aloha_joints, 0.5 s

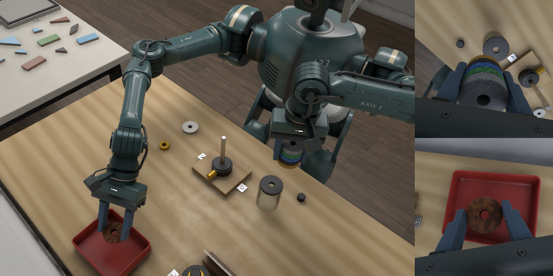R joints 98 25 -98 60 -96 56 28, 717 -168 890, 58 13 -81, 18 -98 -3, 49. L joints 123 32 -95 100 120 -97 91, 406 105 1012, 0 0 -100, 39 -92 0, 49. Torso joints 247. Base. Camera 943 215 1639, -57 -35 -74, -53 85 1
[2.148, 0.554, -1.658, 1.737, 2.090, -1.700, 1.593, 0.45, 1.706, 0.445, -1.713, 1.040, -1.682, 0.974, 0.494, 0.44, 0.247, 0.000, 0.000, 0.000]

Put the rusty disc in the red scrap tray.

[2.148, 0.555, -1.658, 1.736, 2.091, -1.700, 1.592, 0.39, 1.605, 0.390, -1.719, 0.916, -1.699, 0.878, 0.440, 0.39, 0.247, 0.000, 0.000, 0.000]
